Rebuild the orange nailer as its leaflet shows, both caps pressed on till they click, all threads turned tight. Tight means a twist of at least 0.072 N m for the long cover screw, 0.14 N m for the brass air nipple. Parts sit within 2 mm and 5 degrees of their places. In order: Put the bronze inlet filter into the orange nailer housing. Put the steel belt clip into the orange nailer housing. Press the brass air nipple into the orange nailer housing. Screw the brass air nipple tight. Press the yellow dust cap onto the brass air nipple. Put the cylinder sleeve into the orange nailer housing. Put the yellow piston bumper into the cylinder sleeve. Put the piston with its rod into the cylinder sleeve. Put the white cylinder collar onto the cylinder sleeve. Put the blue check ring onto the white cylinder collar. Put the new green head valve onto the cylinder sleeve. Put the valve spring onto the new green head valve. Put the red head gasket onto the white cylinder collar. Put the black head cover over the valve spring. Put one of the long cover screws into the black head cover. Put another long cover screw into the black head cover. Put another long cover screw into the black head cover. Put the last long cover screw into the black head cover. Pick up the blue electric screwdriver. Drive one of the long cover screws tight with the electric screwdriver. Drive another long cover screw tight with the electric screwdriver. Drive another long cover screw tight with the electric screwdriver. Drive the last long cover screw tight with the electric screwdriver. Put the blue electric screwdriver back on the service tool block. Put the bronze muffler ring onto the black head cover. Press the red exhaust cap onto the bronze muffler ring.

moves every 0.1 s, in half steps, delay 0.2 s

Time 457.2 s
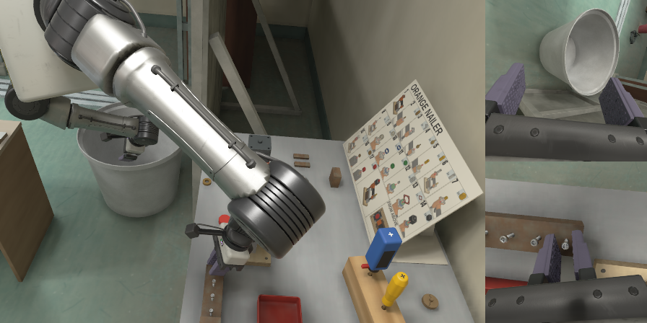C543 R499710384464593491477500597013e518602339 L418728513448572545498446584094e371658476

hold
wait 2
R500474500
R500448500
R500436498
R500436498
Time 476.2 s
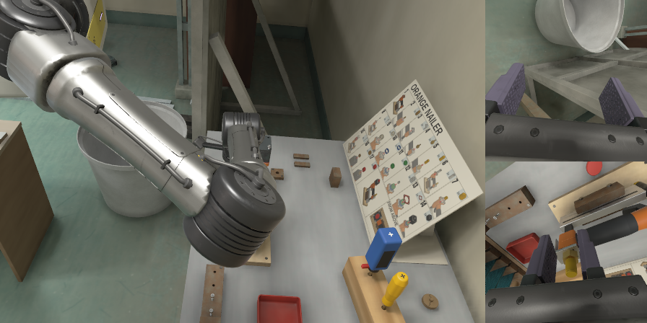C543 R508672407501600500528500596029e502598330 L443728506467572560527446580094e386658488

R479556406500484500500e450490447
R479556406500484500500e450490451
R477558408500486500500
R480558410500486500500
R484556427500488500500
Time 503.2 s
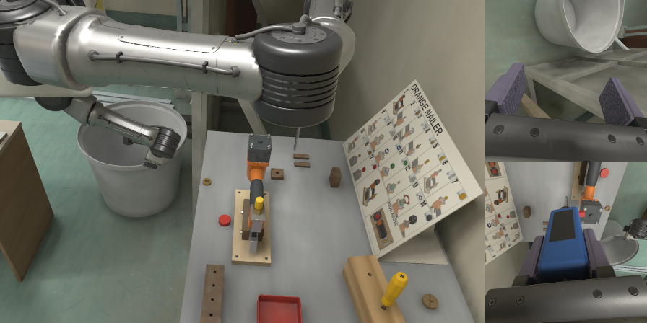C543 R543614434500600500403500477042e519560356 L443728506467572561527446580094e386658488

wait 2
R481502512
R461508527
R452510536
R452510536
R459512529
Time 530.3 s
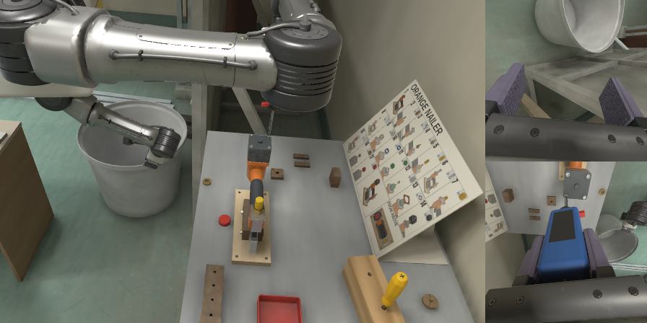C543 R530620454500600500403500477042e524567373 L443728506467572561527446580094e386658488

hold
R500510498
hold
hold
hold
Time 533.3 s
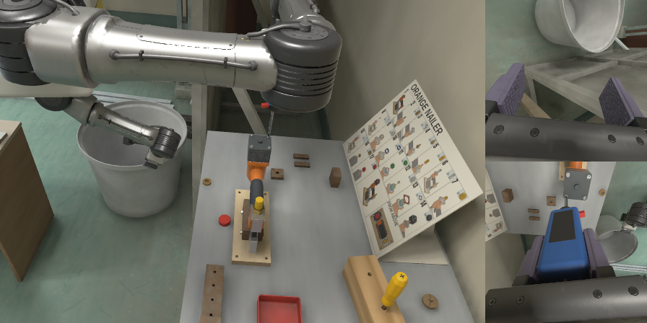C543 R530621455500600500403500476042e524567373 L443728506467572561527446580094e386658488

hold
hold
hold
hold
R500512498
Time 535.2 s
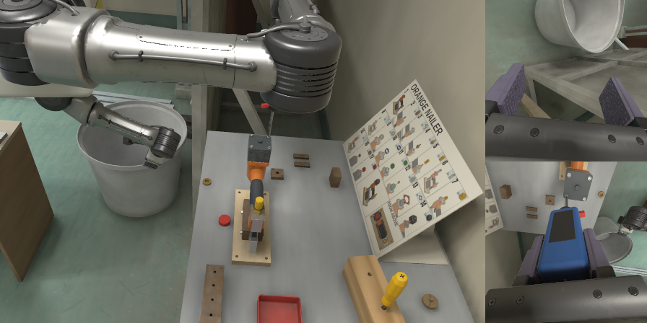C543 R530621454500600500404500471042e524567373 L443728506467572561527446580094e386658488

R500484500
hold
hold
R521498475
R542498449500502500500
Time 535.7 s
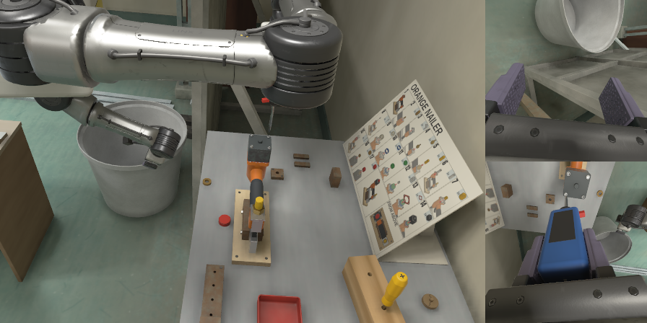C543 R529617454500600500404500471042e524565373 L443728506467572561527446580094e386658488

R558502429500504500500
R568510422500506498500e487502439
R569518420500506498500e485508439
R567524420500506500500e486514449
R565536420e484516451
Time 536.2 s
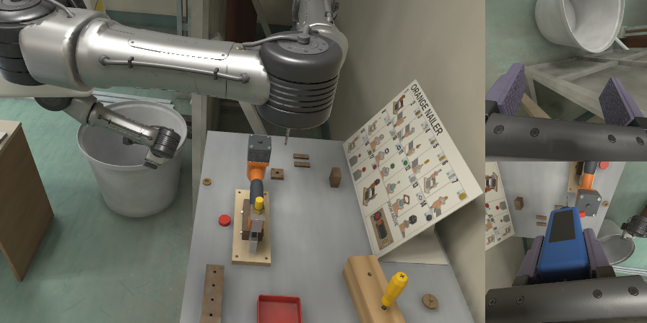C543 R541618441500600500404500473042e522566361 L443728506467572561527446580094e386658488

R564544422500504500500
R562546425500506498500
R562546428500506498500
R562548426500504500500
R562550426500504500500
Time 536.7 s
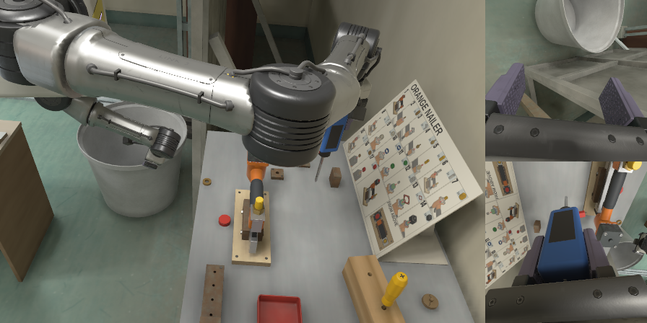C543 R559629419500600501402500478042e518572349 L443728506467572561527446580094e386658488

R562548426500506500500e495520493
R560548429500506498500e498520498
R562548426500506498500e503524508
R562550426
R561548431500504500500
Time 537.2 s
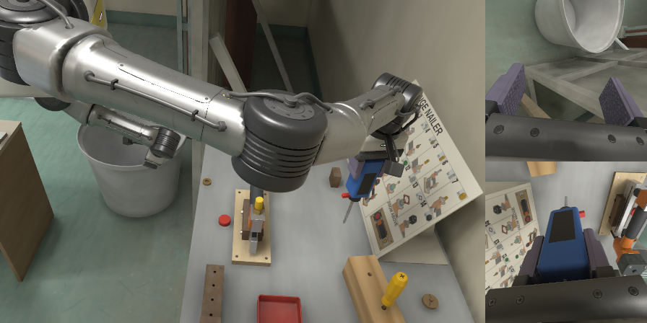C543 R576643399500600501402500483042e516579346 L443728506467572561527446580094e386658488

R557550437498506498500
R539550457
R518546480
R506528495500500500500
hold
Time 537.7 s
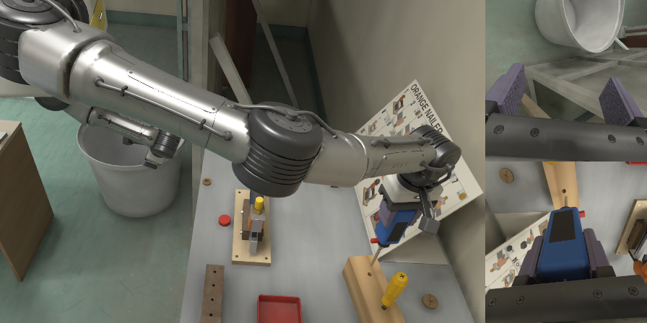C543 R590657381500600500401500487042e517588353 L443728506467572561527446580094e386658488

hold
hold
R500498502
hold
R502498502
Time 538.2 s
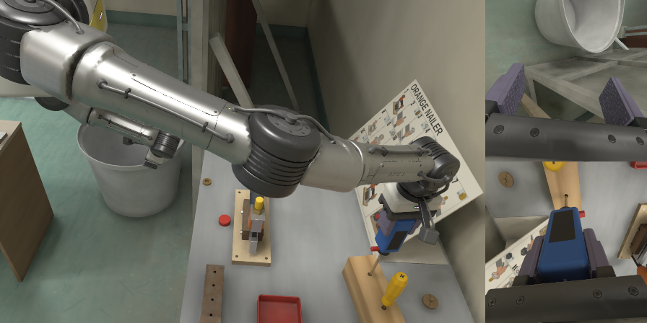C543 R591661380500600500401500487042e517590355 L443728506467572561527446580094e386658488

R502498502
R502498502
hold
hold
hold
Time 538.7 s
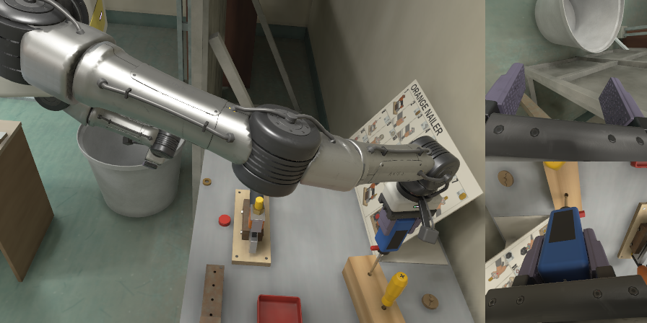C543 R591661381500600500401500487042e518590356 L443728506467572561527446580094e386658488

R500500500
R500504500
R500506502
R502508502
R502510500
R500510500
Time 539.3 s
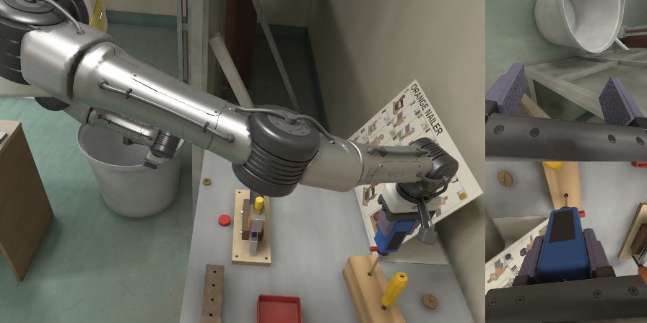C543 R591662381500600500401500487042e518591356 L443728506467572561527446580094e386658488

R500508500
R500508500
R502510500
R502510500
R500508500
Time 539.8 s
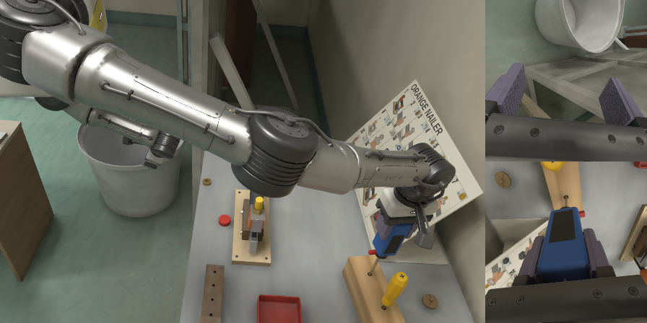C543 R591665381500600500401500487042e518593358 L443728506467572561527446580094e386658488

R500508500
R500510500
R500510500
R502508500
R502508500
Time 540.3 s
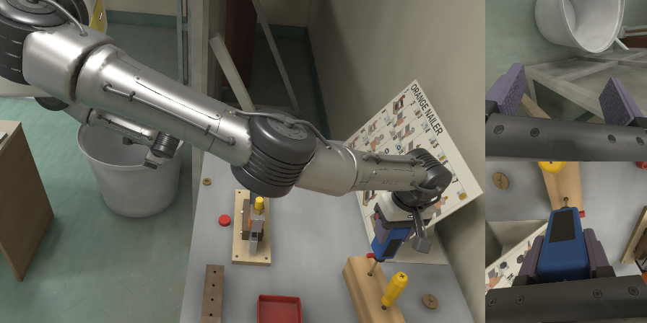C543 R591669381500600500401500487042e517595359 L443728506467572561527446580094e386658488

R502508500
R500510500
R500510500
R500510500
R502508500
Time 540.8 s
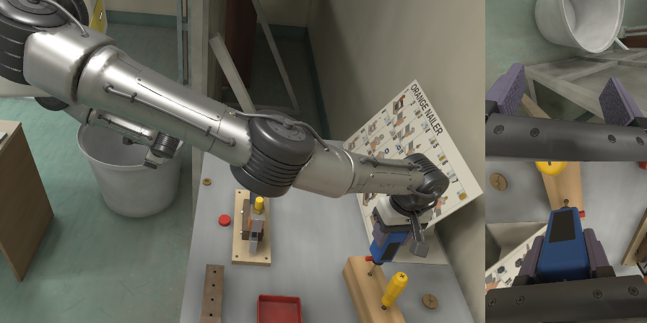C543 R591672381500600500401500487042e517597361 L443728506467572561527446580094e386658488

R502508500
R502508500
R500510500
R500510500
R500508500
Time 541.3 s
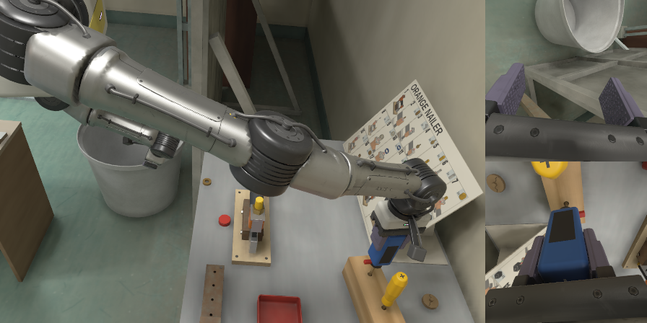C543 R591675381500600500401500487042e517599364 L443728506467572561527446580094e386658488

R502508500
R502510500
R500510500
R500508500
R502504500
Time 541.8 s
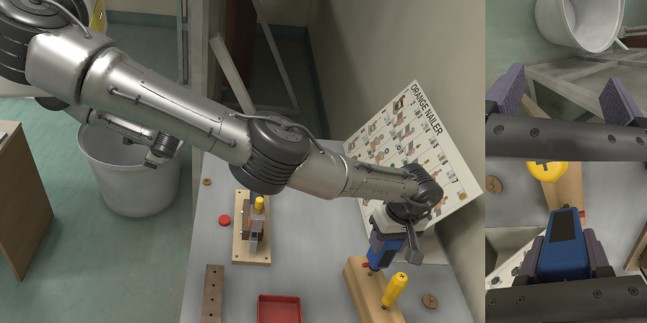C543 R591678381500600500401500487042e517601366 L443728506467572561527446580094e386658488

hold
hold
hold
R500502500502500498511
hold
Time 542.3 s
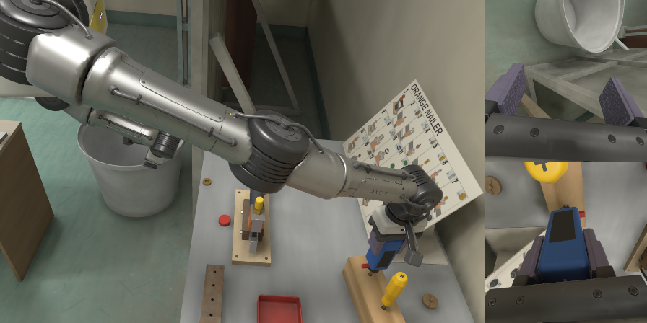C543 R591679381500600500401500487042e517602368 L443728506467572561527446580094e386658488

hold
R502502502500500500500
hold
R500500500
R500484498
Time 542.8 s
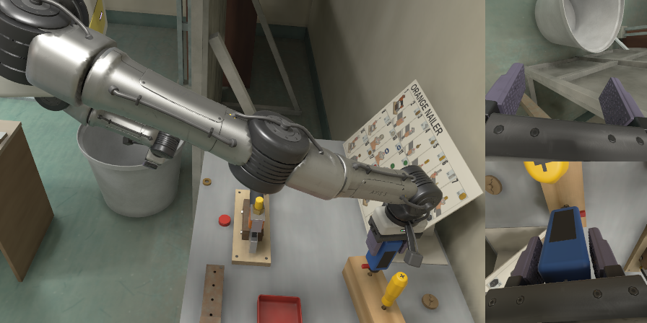C543 R592679381500600500401500487053e517602368 L443728506467572561527446580094e386658488

R500458498e504466461
R500434498
R500426500
R500430500
R500438500
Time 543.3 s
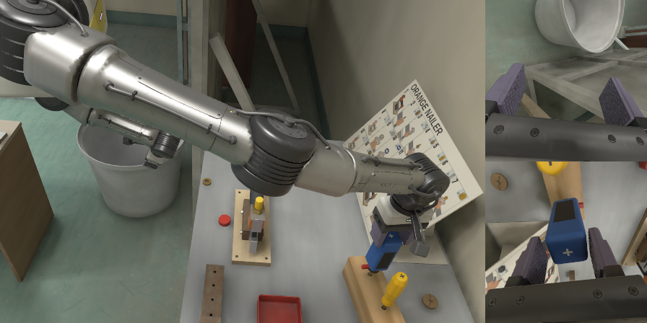C543 R591669381500600500401500487053e518596361 L443728506467572560527446580094e386658488

R500456500
R500480500
hold
hold
R500500500
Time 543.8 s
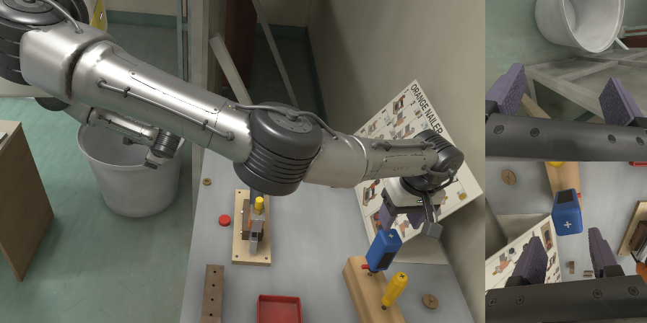C543 R591657381500600500401500487053e518588354 L443728506467572561527446580094e386658488

hold
hold
R500500498
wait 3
B500500505
B500500520
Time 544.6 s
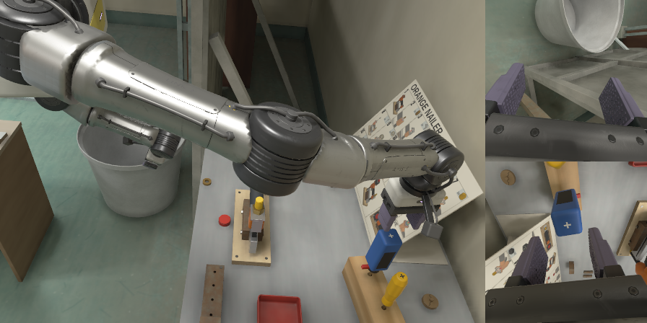C543 R591657381500600500401500487053e518588354 L443728506467572561527446580094e386658488

B500500537
B500500549
B500500550
B500500541
B500500523
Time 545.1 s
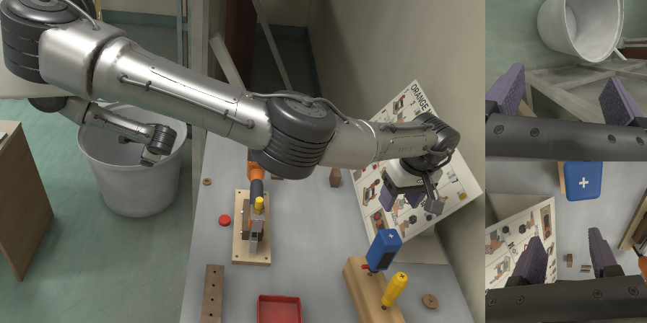C543 R596657399500600500403500477053e525588365 L437728509461572557519446582094e381658485

hold
hold
hold
hold
R494500503500500500507
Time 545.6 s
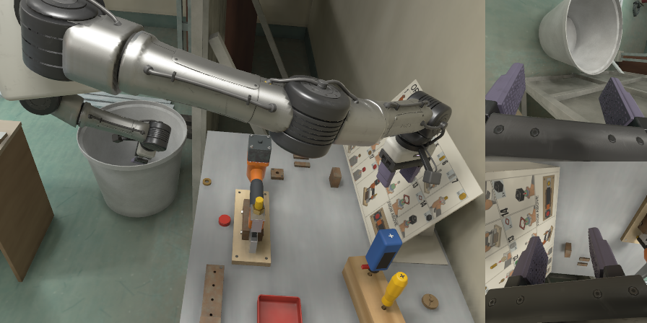C543 R599657413500600500405500470053e531588374 L431728510457572554513446583094e378658482

R471500513
R443500529
R418500540500502500500
R405500547
R399500550
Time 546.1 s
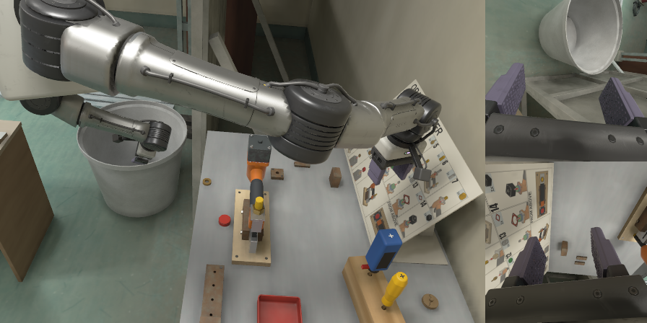C543 R593657416500600500405500470060e530587369 L431728510457572554513446583094e378658482

R399500550500502502500e496494480
R399500550e499490490
R399500550
R399500550500502500500
R399500552
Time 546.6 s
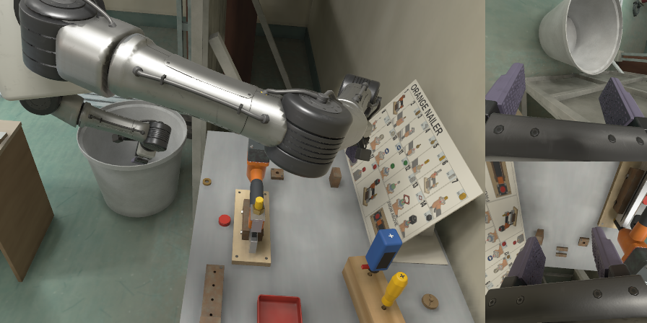C543 R566657429500600500404500471060e529586361 L431728510457572554513446583094e378658482

R399500552
R399502550500502502500
R399502550
R399500550e507512543
R401500550e508510549
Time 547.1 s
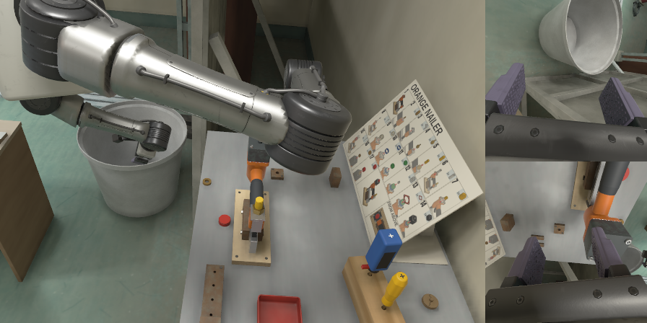C543 R538657443501600500404501473060e529588365 L431728510457572554513446583094e378658482

R403500549500502500500
R401500550
R399504550
R403520547
R412538544500502502500
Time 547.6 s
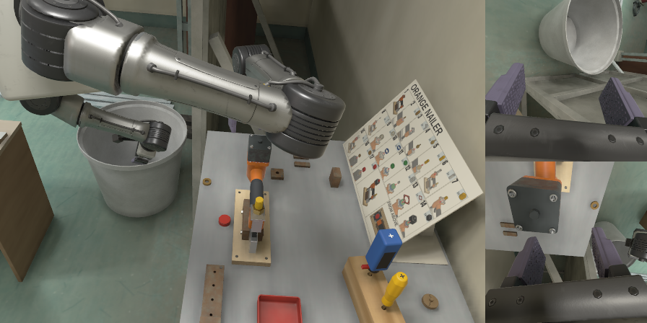C543 R511657456501600500403501474060e531593379 L431728510457572554513446583094e378658482

R435568534
R460592521500502500500
R481606508e474558519
R494610503e473554509
R500610500502502500500e470554505
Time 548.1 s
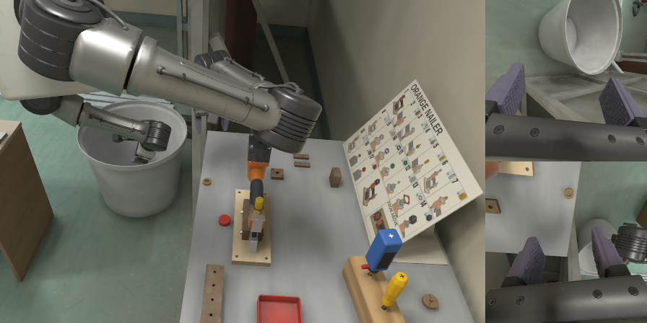C543 R491671466500600500403500476060e526607395 L431728510457572554513446583094e378658482

R502610500
R502610500
R500606500500502500500
R500588498
R502562500
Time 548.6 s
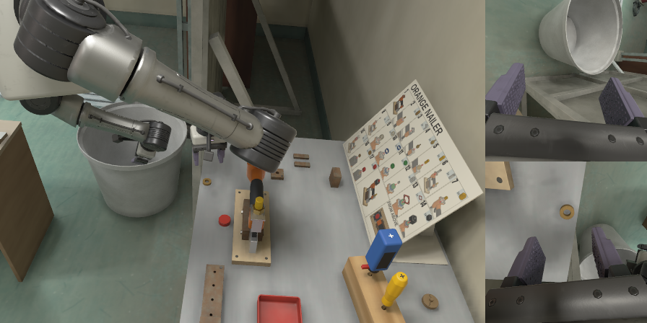C543 R490702467500600500403500477060e517622398 L431728510457572554513446583094e378658482

R504532500
R502510500
hold
hold
R500512502500500500480
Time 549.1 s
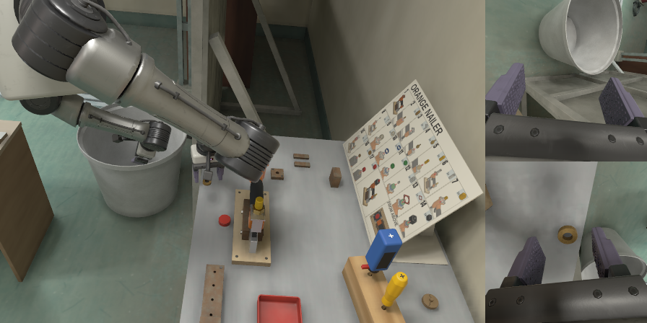C543 R490716467500600500403500478060e512629399 L431728510457572554513446583094e378658482

R499524506e492508515
R497528506
R498524504
R500516500
hold
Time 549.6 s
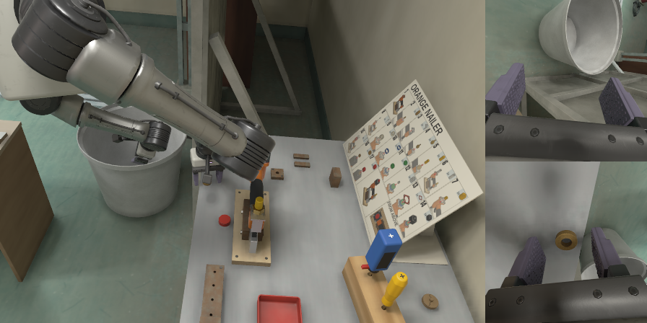C543 R490721468500600500403500478054e510631402 L431728510457572554513446583094e378658482

hold
R500498500500500500460
hold
hold
hold
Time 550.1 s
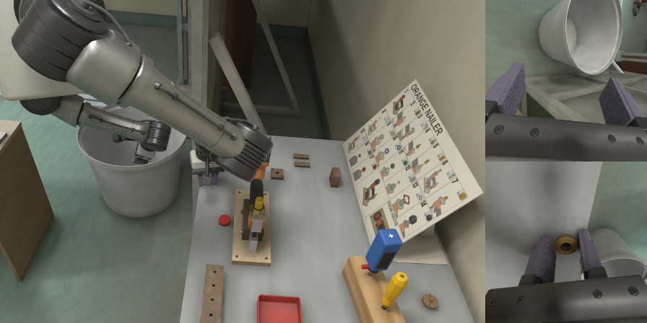C543 R490722468500600500403500478027e509631402 L431728510457572554513446583094e378658482

hold
hold
R506474499500504500500
R512444497500512500500
R519420492500522500500
R525410487500532500500e536460464
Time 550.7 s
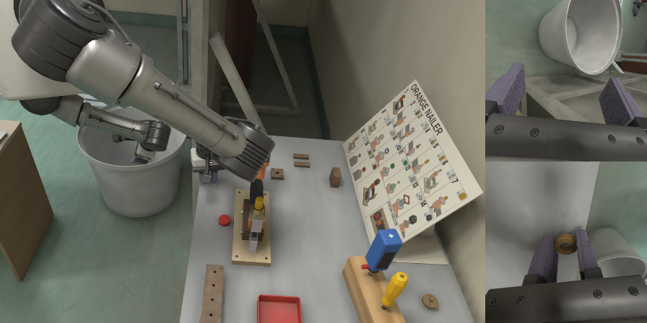C543 R490718468500600500402500480026e510631401 L431728510457572554513446583094e378658482

R526404485500536500500e536456464
R526404485500536500500e530458462
R526404485500536500500e526460463
R526404485498538502500e524460467
R526404485498538502500e523460469
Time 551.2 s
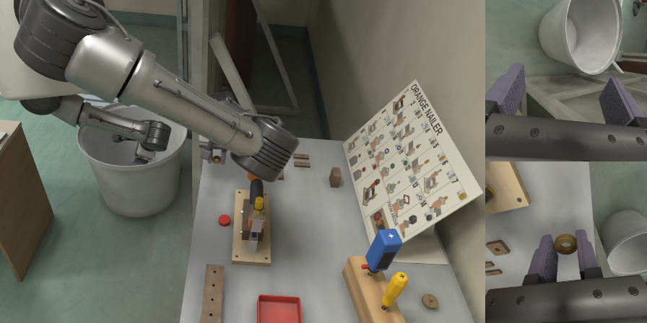C543 R497693464501600501401501510026e519620392 L431728510457572554513446583094e378658482

R526404485500536500500e521460469
R528406485500536500500e519460470
R532410482500536500500e517458472
R544426477500538500500
R555446470500538502500
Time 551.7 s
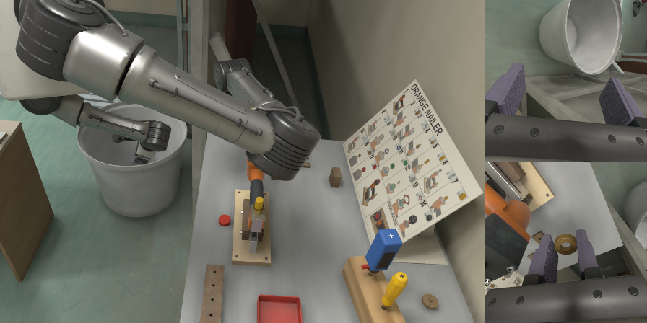C543 R505667460500600500410500544026e525609383 L431728510457572554513446583094e378658482

R568468462498536502500
R576488459498534500500
R559510469500524500500
R532524482500512500500
R511520493500504498500
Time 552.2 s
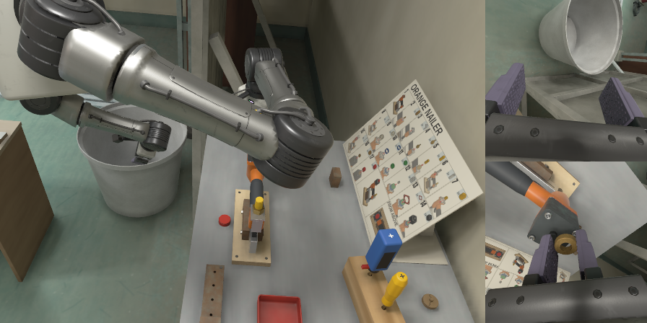C543 R522657451500600500429500571026e527602371 L431728510457572554513446583094e378658482

hold
hold
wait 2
R500502500
R500506500
R500508500
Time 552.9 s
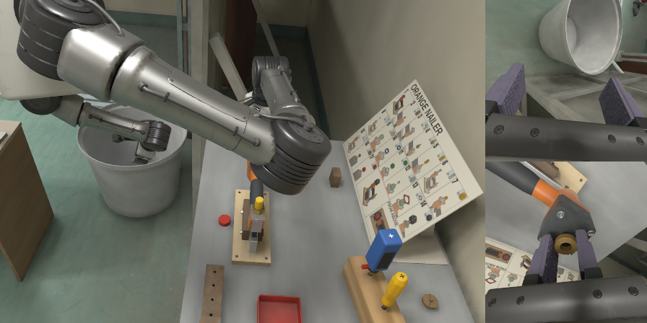C543 R524660449500600500432500573026e526603369 L431728510457572554513446583094e378658482

R498510500
R500510500
R500510500
hold
R500502500
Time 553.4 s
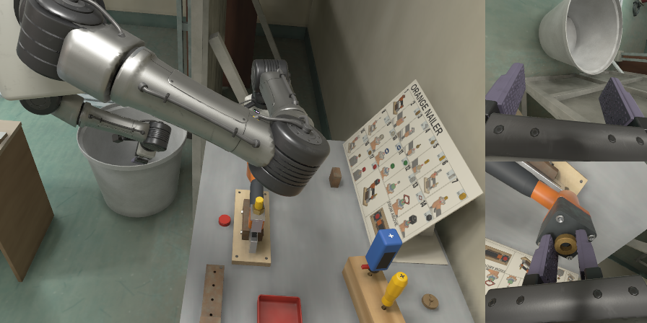C543 R524662449500600500431500573026e525604369 L431728510457572554513446583094e378658482

hold
hold
R500500500500500500511
hold
hold
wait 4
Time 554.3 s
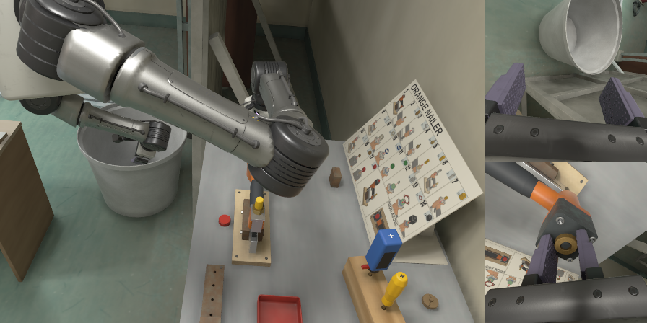C543 R524663449500600500431500573032e525604369 L431728510457572554513446583094e378658482

hold
R498486496500504500530
R491462489500508500500
R471460471500516500500
R443480444500524500500e488492447
R425506428500530502500
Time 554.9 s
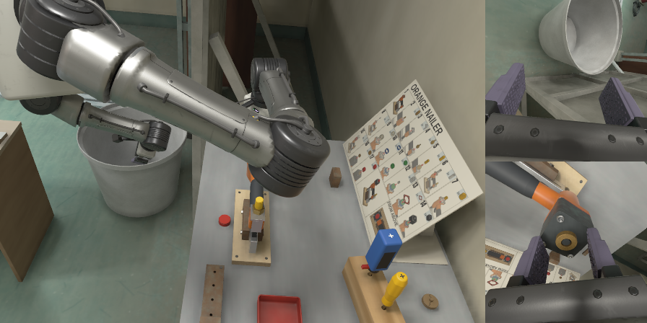C543 R523659448500600500434500575054e525603367 L431728510457572554513446583094e378658482

R423524428500534502500
R439548443500536500500
R460578464500536500500
R478600480500534500500
R491608493500532500500e472552501
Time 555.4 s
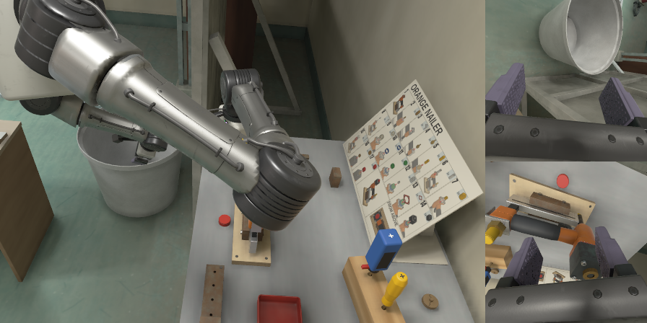C543 R506662432501600500457500590067e519606352 L431728510457572554513446583094e378658482

R500610500500530500500e475548511
R502610502500530500500e472552515
R500610500500530500500e470552516
R500610500500528500500e470552518
R500596500500522500500e472544519
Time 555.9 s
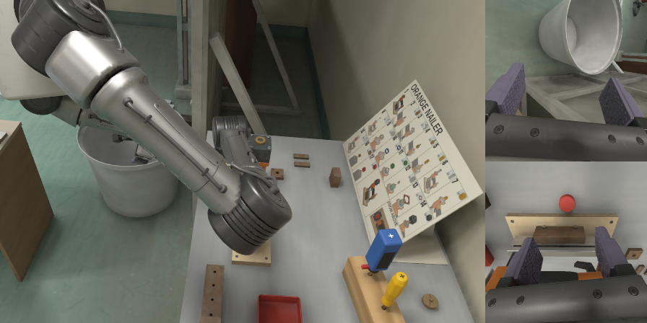C543 R504691430500600500487500599067e510620352 L431728510457572554513446583094e378658482

R500574502502512500500e480532516
R502548500
R502520500
hold
R500500500
